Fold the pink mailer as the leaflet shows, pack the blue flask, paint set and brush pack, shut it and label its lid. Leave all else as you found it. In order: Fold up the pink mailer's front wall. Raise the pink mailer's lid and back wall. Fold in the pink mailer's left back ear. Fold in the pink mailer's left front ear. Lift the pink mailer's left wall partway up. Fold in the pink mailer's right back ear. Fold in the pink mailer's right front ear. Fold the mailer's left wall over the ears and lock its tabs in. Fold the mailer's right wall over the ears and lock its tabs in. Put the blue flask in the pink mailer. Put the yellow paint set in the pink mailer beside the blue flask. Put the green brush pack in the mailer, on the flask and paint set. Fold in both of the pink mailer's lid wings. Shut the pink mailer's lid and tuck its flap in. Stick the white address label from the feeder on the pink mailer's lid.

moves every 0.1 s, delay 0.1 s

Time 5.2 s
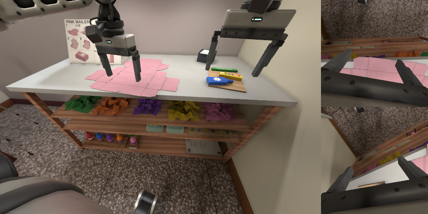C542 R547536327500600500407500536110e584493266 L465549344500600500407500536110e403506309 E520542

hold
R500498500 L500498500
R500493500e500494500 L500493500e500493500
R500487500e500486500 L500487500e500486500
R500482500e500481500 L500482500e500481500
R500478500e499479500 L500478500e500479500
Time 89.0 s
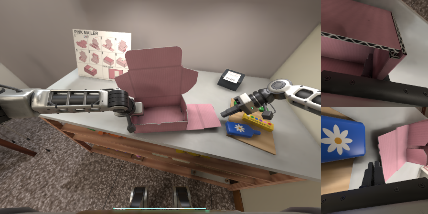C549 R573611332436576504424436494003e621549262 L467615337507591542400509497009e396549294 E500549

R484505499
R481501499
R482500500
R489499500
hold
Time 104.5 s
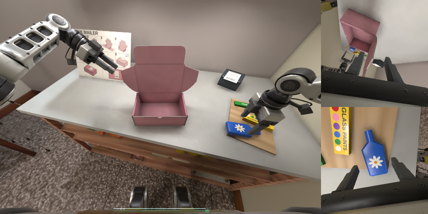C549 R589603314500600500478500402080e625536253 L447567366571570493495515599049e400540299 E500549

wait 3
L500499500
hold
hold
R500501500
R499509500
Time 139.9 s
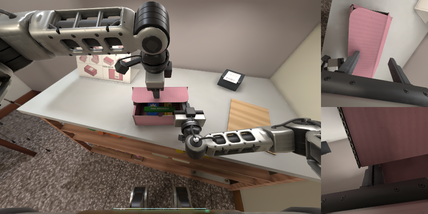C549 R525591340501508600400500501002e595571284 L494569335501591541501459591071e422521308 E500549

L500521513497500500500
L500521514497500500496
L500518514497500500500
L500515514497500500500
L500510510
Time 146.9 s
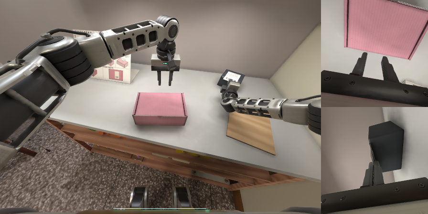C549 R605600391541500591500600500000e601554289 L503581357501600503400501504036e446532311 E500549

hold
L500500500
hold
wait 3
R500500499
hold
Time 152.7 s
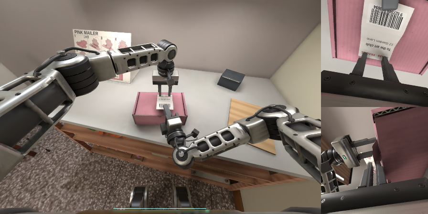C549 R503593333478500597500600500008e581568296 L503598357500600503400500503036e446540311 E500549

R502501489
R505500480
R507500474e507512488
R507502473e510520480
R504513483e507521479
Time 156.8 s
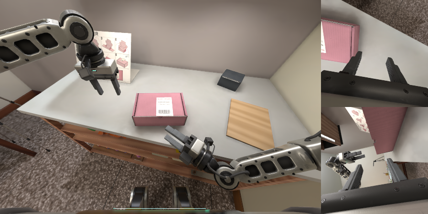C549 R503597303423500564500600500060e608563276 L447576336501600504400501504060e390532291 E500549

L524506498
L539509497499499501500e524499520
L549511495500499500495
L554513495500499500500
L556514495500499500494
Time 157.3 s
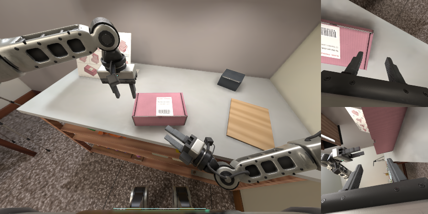C549 R503597303423500564500600500060e608563276 L466580334500600503400500503055e399532299 E500549

L556514495500499500500
L555513495500499499495
L553516495500499499500e545504514
L547519495501499500495e542505510
L530523497501499500500
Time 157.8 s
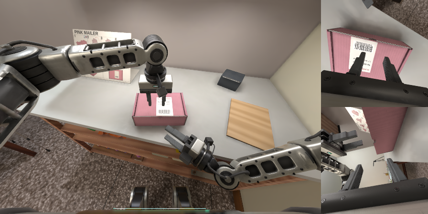C549 R503597303423500564500600500060e608563276 L496589331500600503400500500039e424536310 E500549

L513526499500499499497
L503522500500500499500
L501515500
L500509497
L500506494
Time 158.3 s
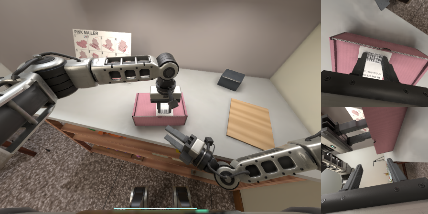C549 R503597303423500564500600500060e608563276 L502599330500600504400500500036e432541311 E500549

L500506490
L500506489
L499506492
hold
hold
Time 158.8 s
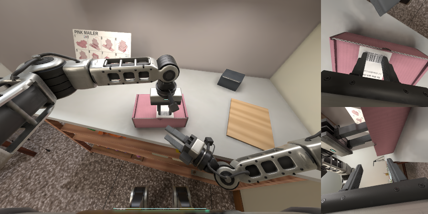C549 R503597303423500564500600500060e608563276 L503599327500600504400500500036e432542311 E500549

L499496497
L497483497
L489467501
L479461503500500500505
L464469505e470482494
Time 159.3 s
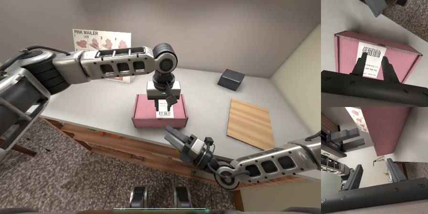C549 R503597303423500564500600500060e608563276 L499589327500600504400500500038e429538310 E500549

L453480506499500500505e458488489
L447486507e455493484
L447489507500500500505
L448489507
L451490506500500501504
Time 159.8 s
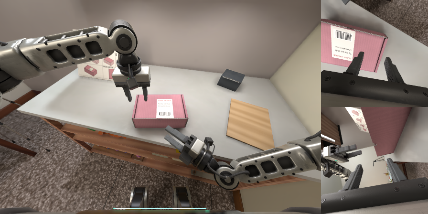C549 R503597303423500564500600500060e608563276 L473579331501600503400501500051e408533304 E500549

L461492505
L473495503500500500505
L486497502
hold
hold
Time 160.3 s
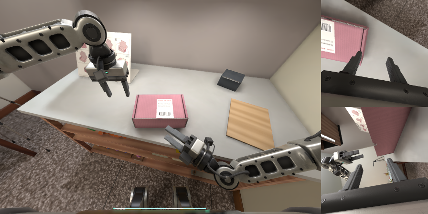C549 R503597303423500564500600500060e608563276 L457576333501600504400501500060e395532295 E500549

hold
hold
hold
hold
hold
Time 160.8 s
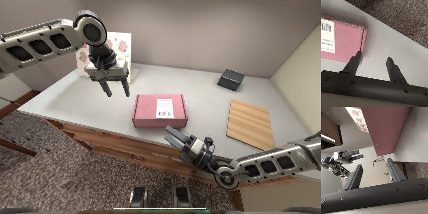C549 R503597303423500564500600500060e608563276 L457576333501600504400501500060e395532295 E500549

hold
hold
hold
hold
hold
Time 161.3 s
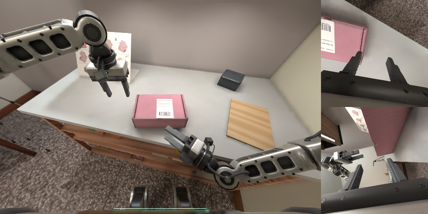C549 R503597303423500564500600500060e608563276 L457576333501600504400501500060e395532295 E500549

done
